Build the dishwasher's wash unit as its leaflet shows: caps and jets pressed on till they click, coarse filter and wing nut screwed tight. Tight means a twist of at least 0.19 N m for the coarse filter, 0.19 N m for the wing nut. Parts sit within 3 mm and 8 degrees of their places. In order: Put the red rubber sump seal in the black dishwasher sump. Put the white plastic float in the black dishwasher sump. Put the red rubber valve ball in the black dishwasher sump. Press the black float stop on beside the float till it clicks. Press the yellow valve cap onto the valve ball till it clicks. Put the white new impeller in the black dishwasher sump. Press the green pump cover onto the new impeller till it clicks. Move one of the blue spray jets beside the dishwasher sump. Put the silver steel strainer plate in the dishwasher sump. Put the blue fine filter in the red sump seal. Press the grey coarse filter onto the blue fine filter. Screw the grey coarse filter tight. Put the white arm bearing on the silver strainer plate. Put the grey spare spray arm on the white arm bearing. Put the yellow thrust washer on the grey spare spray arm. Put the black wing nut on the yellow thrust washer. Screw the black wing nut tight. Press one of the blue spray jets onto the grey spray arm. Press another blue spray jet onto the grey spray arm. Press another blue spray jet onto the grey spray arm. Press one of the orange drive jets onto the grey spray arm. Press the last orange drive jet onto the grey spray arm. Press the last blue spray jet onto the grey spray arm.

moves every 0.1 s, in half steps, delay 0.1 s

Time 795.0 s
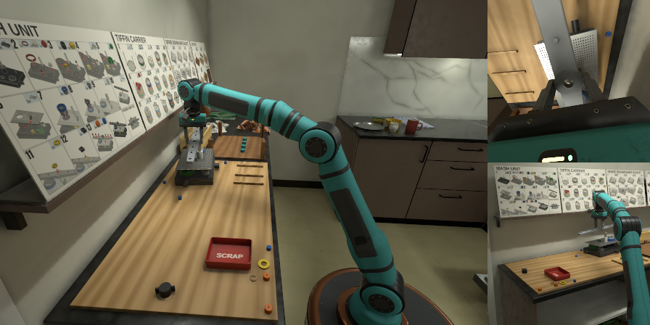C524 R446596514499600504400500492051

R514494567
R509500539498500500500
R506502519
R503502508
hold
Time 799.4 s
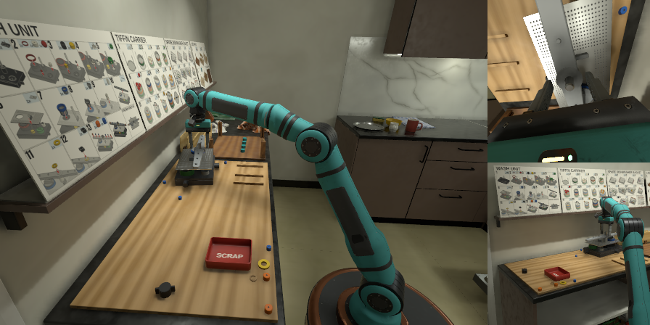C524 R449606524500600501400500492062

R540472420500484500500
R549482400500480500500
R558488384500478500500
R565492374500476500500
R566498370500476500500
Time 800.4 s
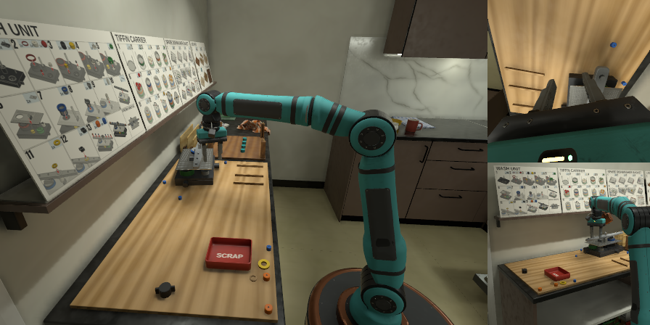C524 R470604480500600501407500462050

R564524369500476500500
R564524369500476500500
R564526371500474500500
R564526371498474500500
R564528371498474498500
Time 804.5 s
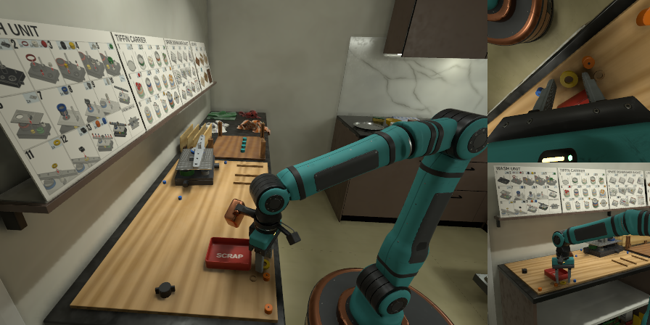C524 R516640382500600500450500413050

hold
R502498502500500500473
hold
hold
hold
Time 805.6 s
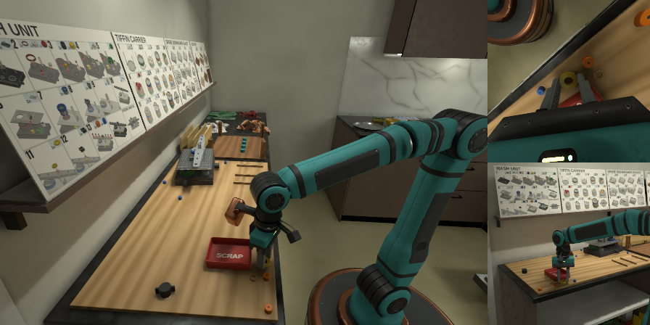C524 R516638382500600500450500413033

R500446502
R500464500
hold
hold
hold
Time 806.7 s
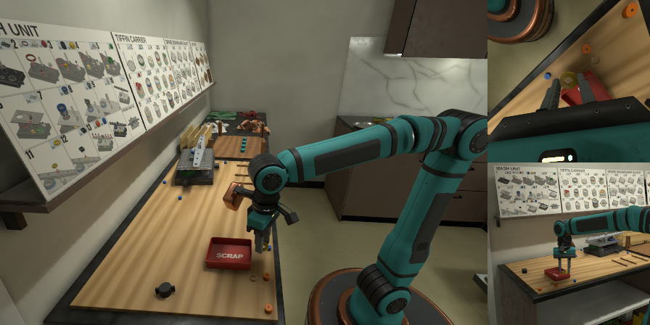C524 R514628386500600500449500414033

R446470619502516502500
R444468626502516502500
R442468626502518502500
R442468626502518500500
R440468627502518500500
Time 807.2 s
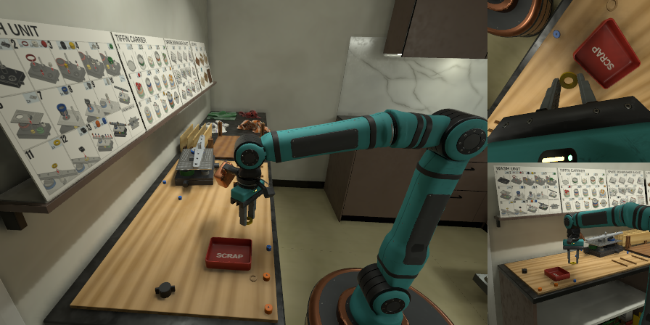C524 R503622411500600499439500421033

R440468629502518500500
R442468628502518502500
R442468626502518502500
R442468626502516502500
R442468626502518500500
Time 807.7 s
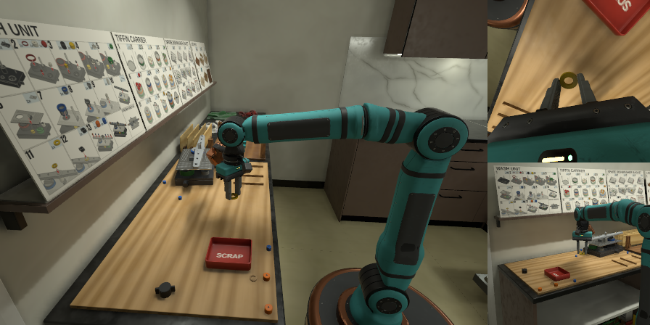C524 R491616436500600499429500430033

R442468626502518500500
R442468626502518500500
R441468624502516500500
R441468624500516500500
R441468624500518500500
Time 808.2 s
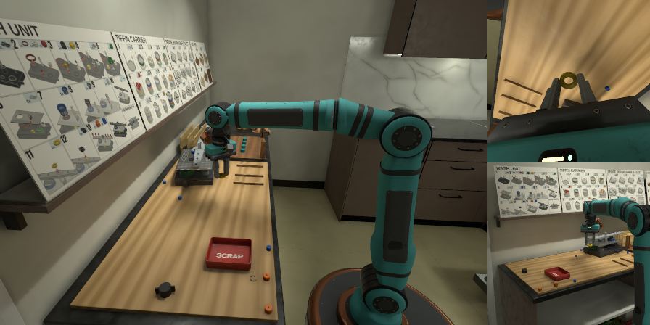C524 R479609462500600500421500439033

R441468624500518500500
R441468624502518502500
R443468624502518502500
R443468624502518502500
R443468622502518500500
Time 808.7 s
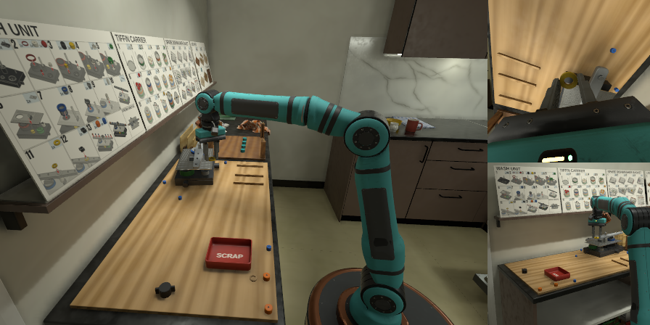C524 R466603488500600500414500449033

R441468622502518500500
R443468622500516500500
R444470618500516500500
R452474604500514500500
R460482584500512500500
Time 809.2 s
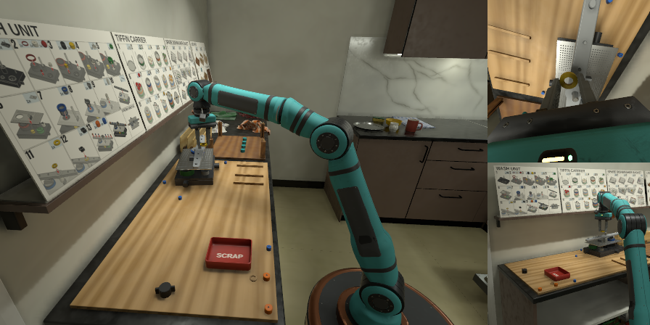C524 R455597513500600500408500460033

R473490556502508500500
R485498531502506500500
R492502514
hold
R500500502
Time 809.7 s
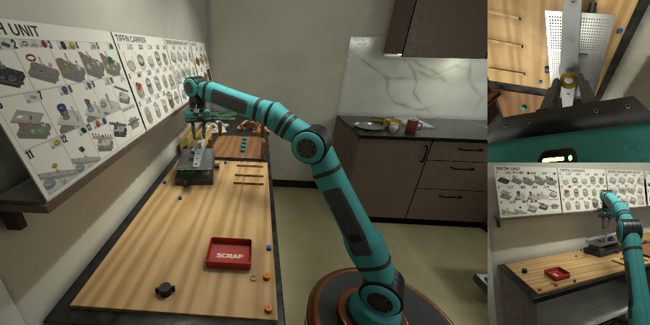C524 R449596525501600500406501466033

hold
hold
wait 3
R503496495
hold
hold
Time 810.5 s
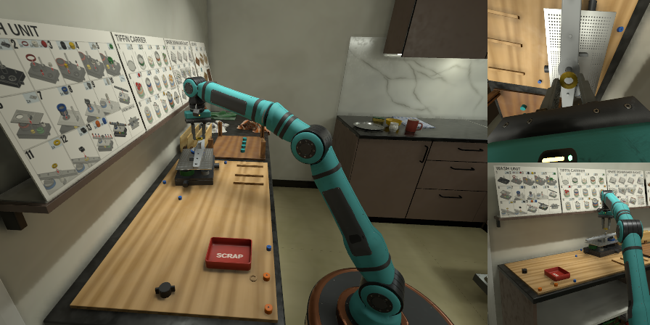C524 R449596526501600500406501466033

hold
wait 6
R501510496498500502500
R501522496
R501526496
R502522498
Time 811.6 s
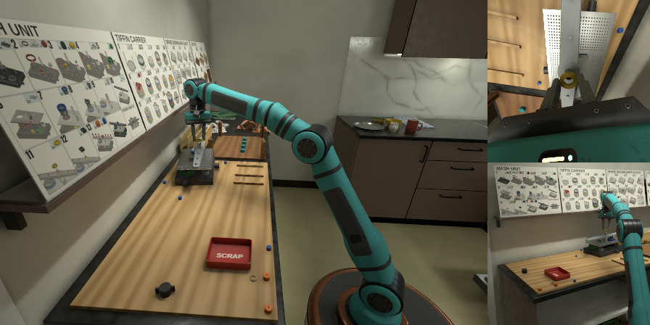C524 R449599525500600500406500466033

R502518498
R502518498
R502522498
R502528498
R502530498
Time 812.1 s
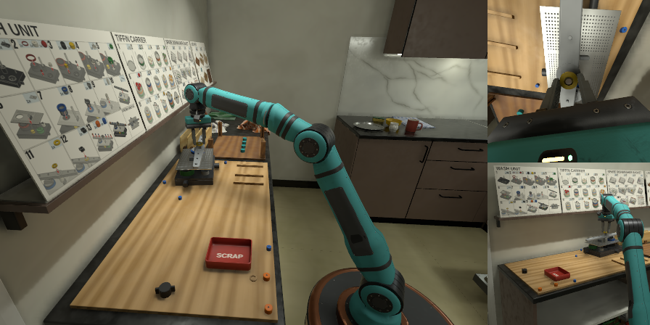C524 R449603525500600500406500466033

R502522498
hold
hold
R502500498
hold
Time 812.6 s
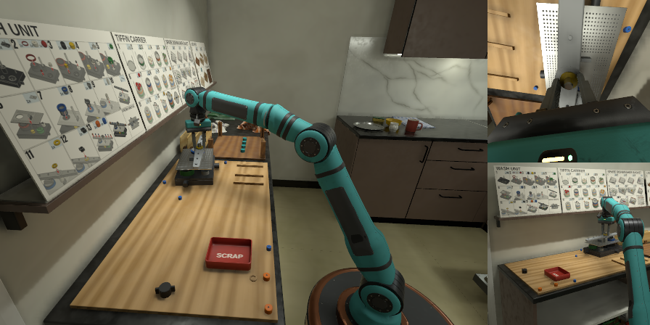C524 R449607525500600500406499466033

hold
R502498498500500500514
R502498498500500500511
hold
R504496497
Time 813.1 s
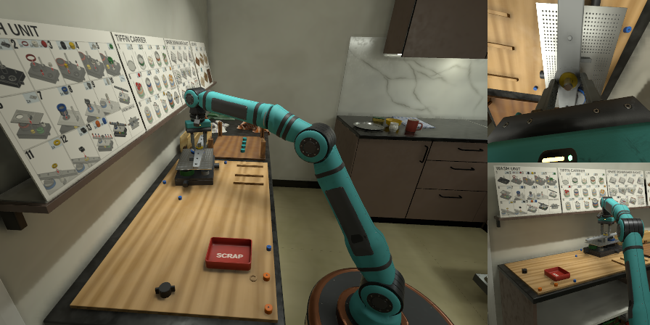C524 R448607525500600499406500466044

R503488495
R505474493500498500500
R509466480500494500500
R517464460500490500500
R525470435500484500513
R528476408498478500500
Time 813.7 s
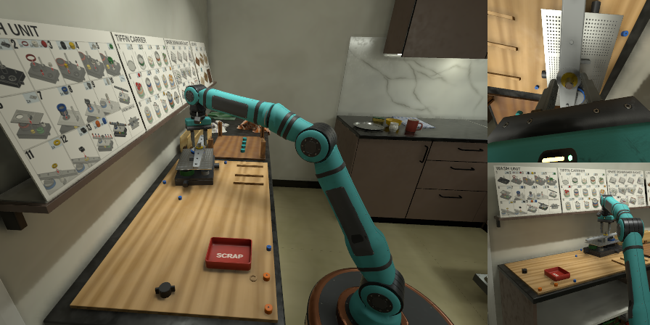C524 R449604523500600499407500464044

R528480387498474500500
R528484373498470498500
R526486363498470498500
R525488359498468498500
R521488356496468499500
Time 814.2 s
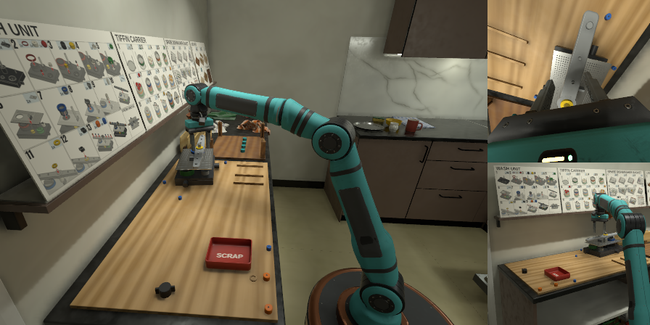C524 R454600501501600498415500448057

R519490356495466497500
R514492355495468497500
R512494355497466496500
R511496356498466498500
R509498356498466498500
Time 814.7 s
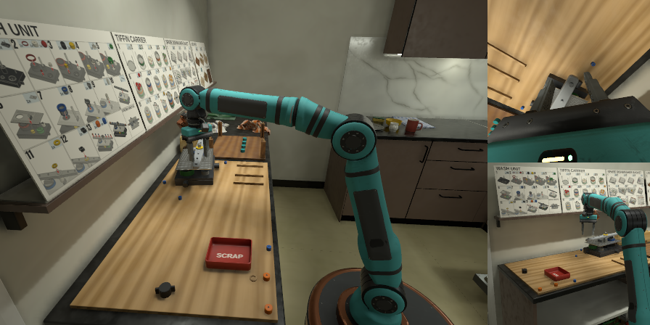C524 R457599472503600497429500429057

R506500355496468499500
R504502355495468497500
R502504355497468496500
R502506355497466496500
R500510356497466496500
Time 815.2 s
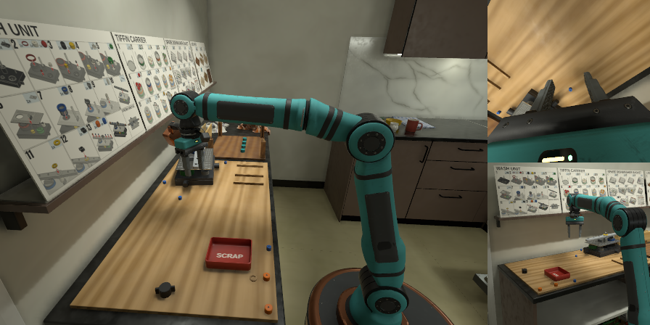C524 R458600443506600496448500415057

R501514358497466496500
R499520358497468496500
R499526360498468498500
R497530360498468498500
R495536363497468496500
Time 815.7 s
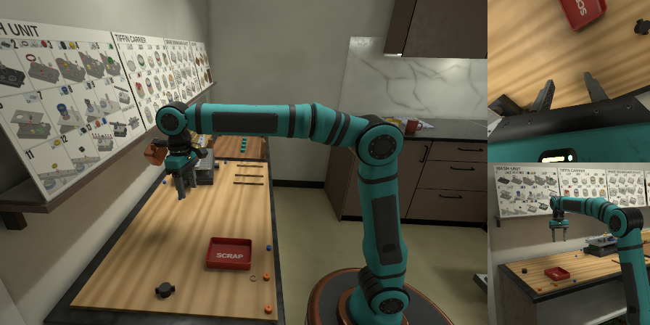C524 R457603415509600497469500405057

R494544365497468496500
R492550367497468496500
R493556371497470496500
R493560373497470496500
R492566377499470496500
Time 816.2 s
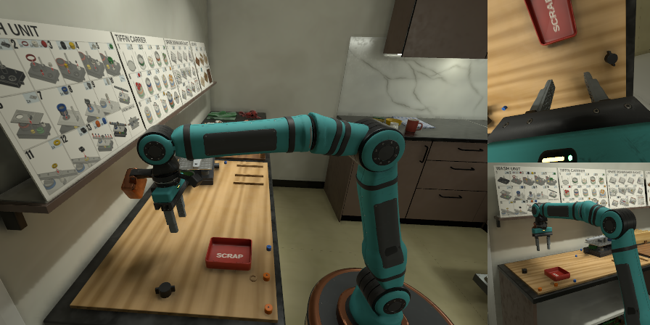C524 R455612387512599499492500400057

R491570382499472496500
R491568394500474498500
R492562412498478498500
R495548438498484498500
R498532464
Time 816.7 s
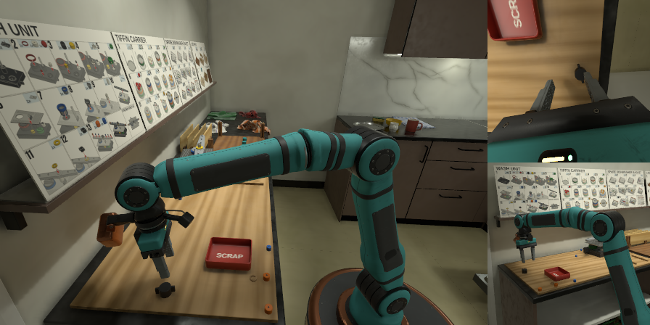C524 R453626364515599502511500401057

R499520482
R501512492
hold
hold
hold
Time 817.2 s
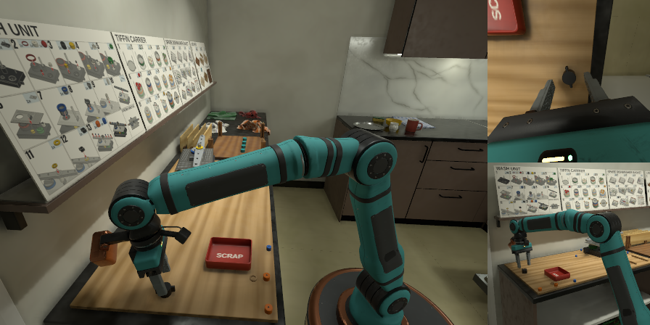C524 R452631359515599502515499401057

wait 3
R503498506
hold
R501496506
R501496504
hold
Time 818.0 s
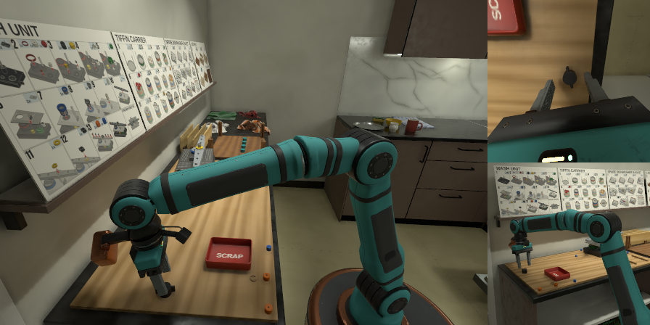C524 R452632359515599502515499401057

hold
R502508502500498502500
R502518500500496502500
R502530500
R500534500
R500530502500498500500
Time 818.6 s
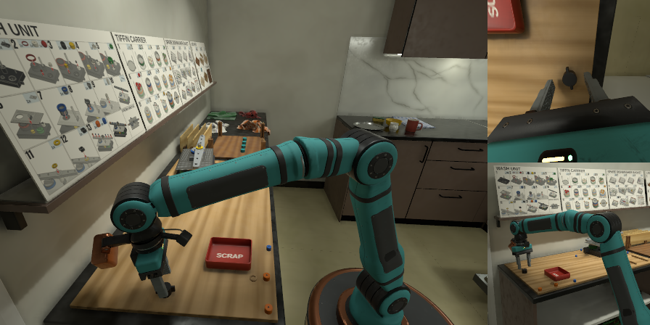C524 R452634359515599502517500401057

R502522502
R503512504
R502506502
hold
hold
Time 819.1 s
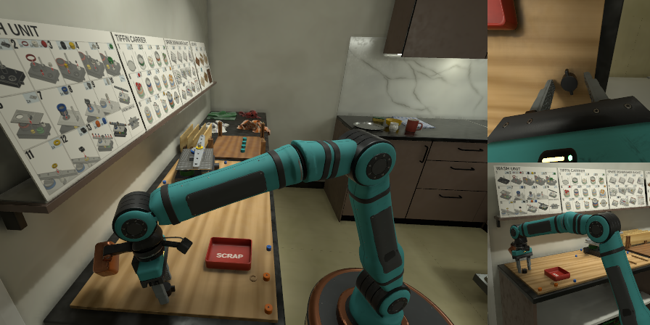C524 R452639359515599502517500402057

R500498502500500500463
hold
hold
hold
hold
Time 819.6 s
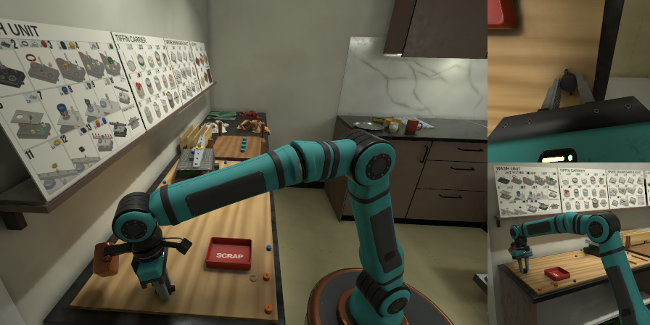C524 R452639359515599502517500402029

hold
R502494502
R502486502
R502472502
R502454502
R502440502
R502438502
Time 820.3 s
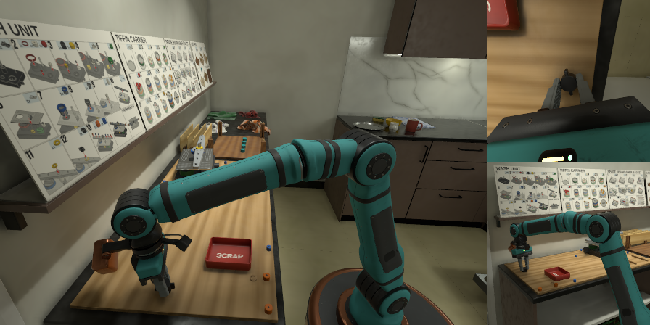C524 R452637359515599502517500402029

R502446502
R502464502
hold
hold
hold
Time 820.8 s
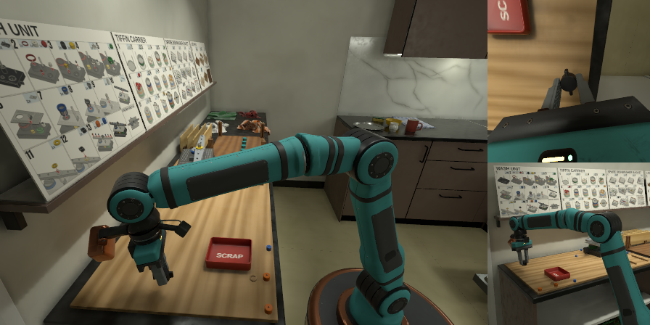C524 R452627359515599502517500402029

hold
R502492522500506500500
R500488547500512500500
R501480583500520500500
R500474610500526500500
R499468630500532500500
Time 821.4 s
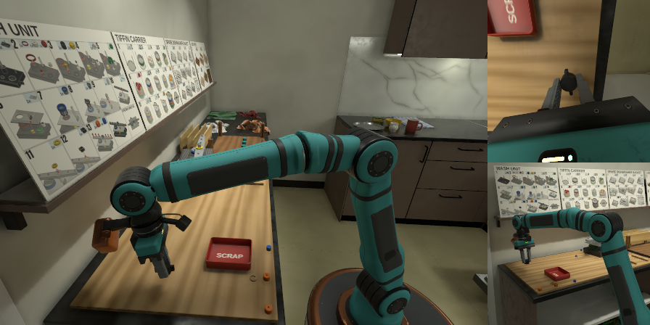C524 R452626365515599501512500401029

R499466640502534502500
R500464644502536502500
R500464646502536500500
R500466646500536500500
R500466646500536500500
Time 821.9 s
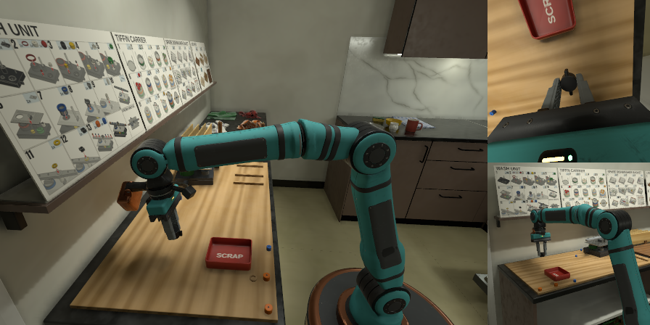C524 R452619392515599498488500401029

R500464644502536500500
R500462644502536500500
R500462644502536500500
R500464644502536500500
R500462644502536500500
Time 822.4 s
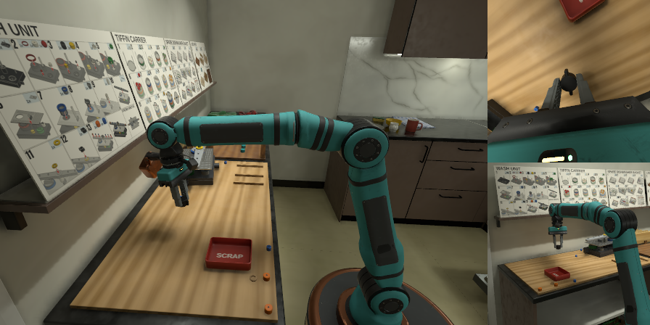C524 R452613419514599494466500406029

R500462644502538500500
R500462644502538500500
R500462644500538500500
R499462642500536500500
R499462642500536500500
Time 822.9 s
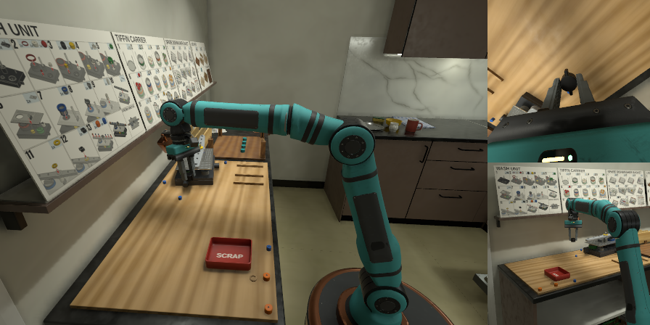C524 R451605451512599491440500420029

R500468644502536500500
R502470644502536500500
R502476646502536500500
R502478644502536500500
R500480646502534500500
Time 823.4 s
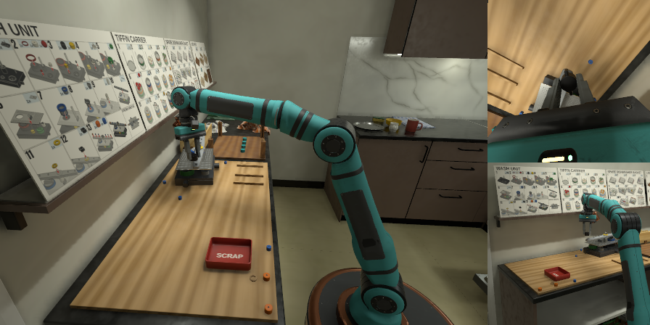C524 R451599481509599488421500438029

R500478644500534500500
R496476645500532500500
R493476640502530500500
R490480622502522500500
R490484599502516500500
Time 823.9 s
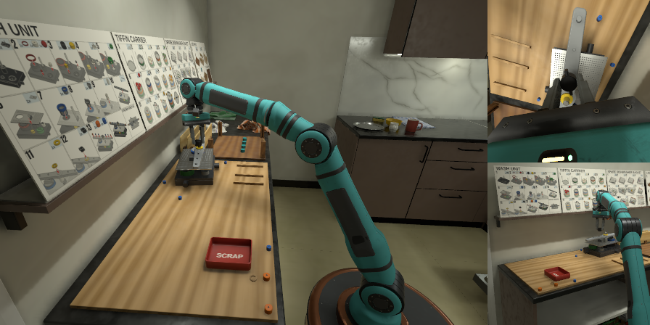C524 R451596508506599486410500457029

R492492567500510500500
R495498540
R499502516
R501502506
R502502500
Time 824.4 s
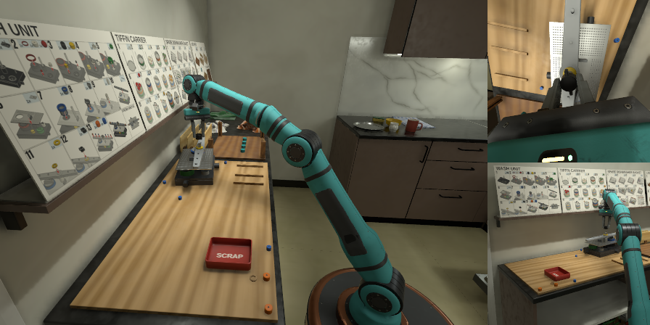C524 R449594525505599486406500466029

hold
hold
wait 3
R501496496
R501496494
hold
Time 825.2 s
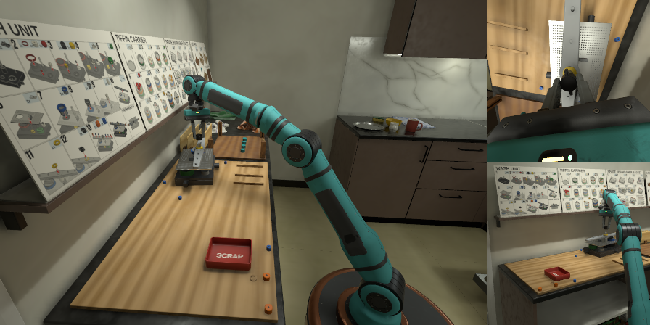C524 R449595525505599486406500466029

hold
hold
R504510497
R503522495
R503526495
R504524497
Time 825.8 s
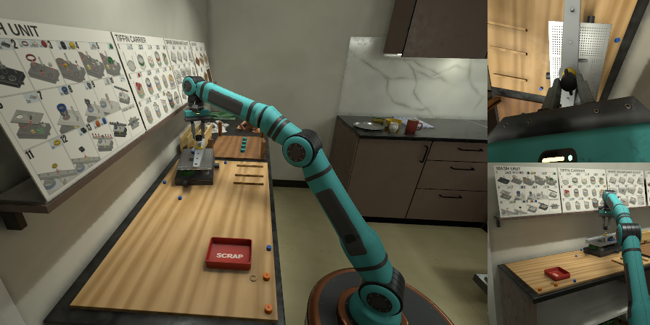C524 R449596525505599486406500466029

R502518498
R502516498
R502516498
R502518498
R502518498
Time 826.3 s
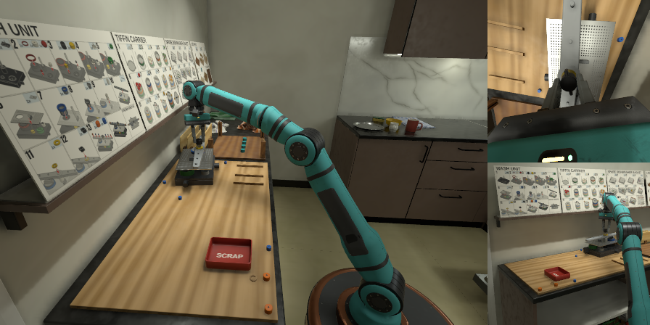C524 R449600525505599486406500466029

hold
hold
hold
R501498496500522500500
R502498498500544500500
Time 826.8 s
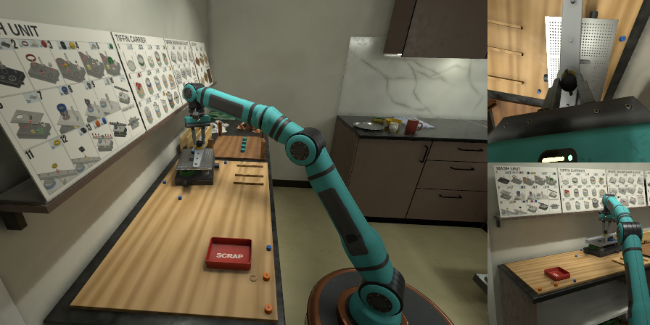C524 R449603525505599486406500466029

R502498498500568500500
R502498498500582500500
R502498498500590500500
R502498498500592500500
R501498496500594500500
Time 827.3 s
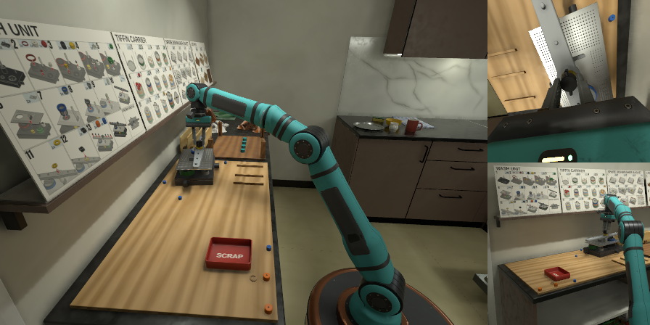C524 R449603525498599485400500509029

R501498496500596500500
R501498496500596498500
R504498497500596498500
R504498497498594498500
R504498497498594500500
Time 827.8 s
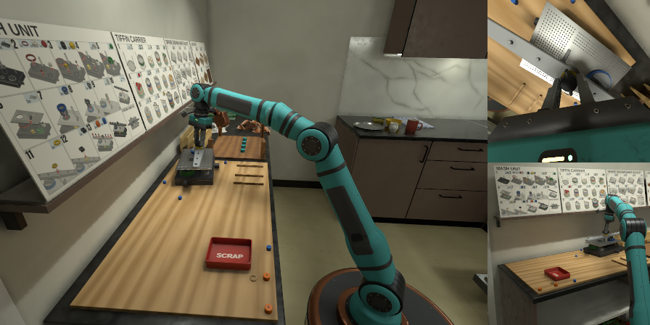C524 R448603525490599490427499569029

R504498497498594500500
R503498495498596500500
R503498495498596500500
R503498495498594500500
R503498495498586500500
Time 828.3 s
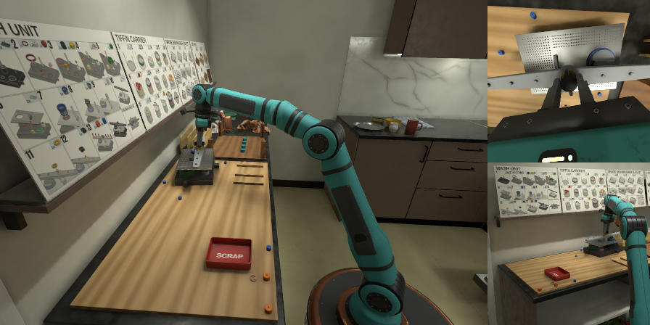C524 R448603525485599499486499599029

R503498495498574500500
R503498495498550500500
hold
hold
hold
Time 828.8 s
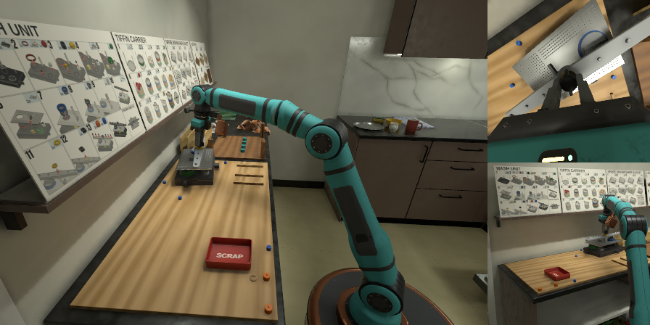C524 R448603526486599506531499595029

hold
hold
R503496495498500498535
hold
hold
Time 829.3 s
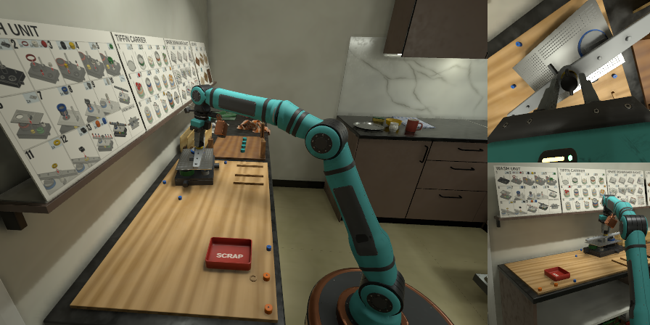C524 R448603525486599505532499595049

hold
R502498498500488500500
R502498498500466500500
R501498496500442500500
R501496496500420500500
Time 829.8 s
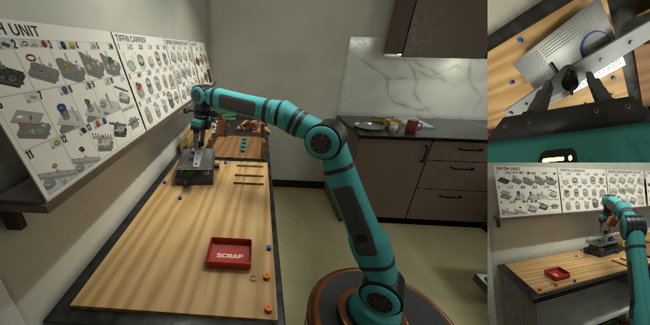C524 R448603525486599504526500597064

R501496496500406502500
R501496494500398502500
R501496494500396500500
R501496496500396500500
R503496495500396500500
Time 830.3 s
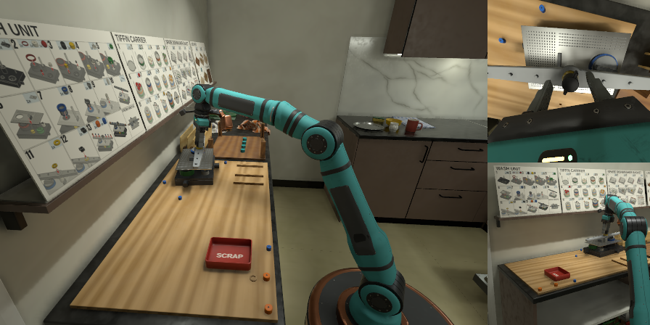C524 R448603525487599494457500590064

R504498497500396500500
R506496497500396500500
R506496497500396500500
R504498497500396500500
R504498497500396500500
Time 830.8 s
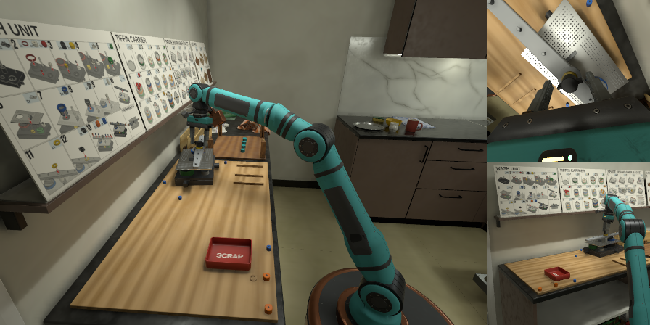C524 R448603524495599486407500538064

R504496497500396500500
R504498499500396500500
R504496499500404500500
R506496499500416500500
R504496499500436500500
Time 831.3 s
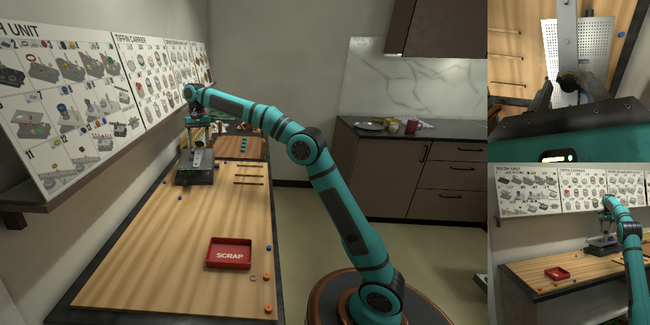C524 R449603525505599486405500467064

R504498499500454500500
R502498500500472500460
R502496498500486500460
R502496498500494500467
hold
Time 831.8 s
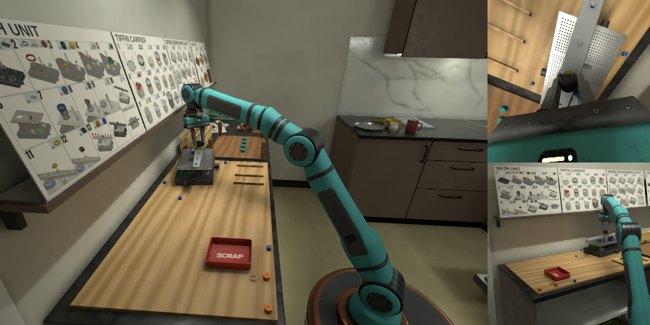C524 R449603525509599488418501443029

hold
hold
R501496496500514502500
R501496496500536502500
R499496496500562502500
R499496496500584500500
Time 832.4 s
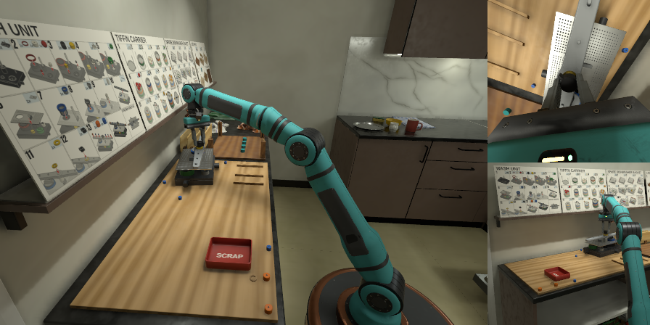C524 R449603525507599488412500452029

R499496496498596500500
R499496496498602500500
R499496496500604500500
R499496496500604500500
R500496498500606500500
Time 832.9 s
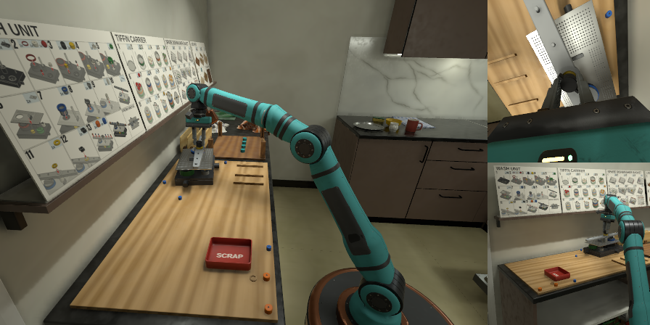C524 R448603525497599486402500518029

R500496498498606500500
R500496498498606500500
R502496498498606500500
R502496498498604500500
R502496498498604500500
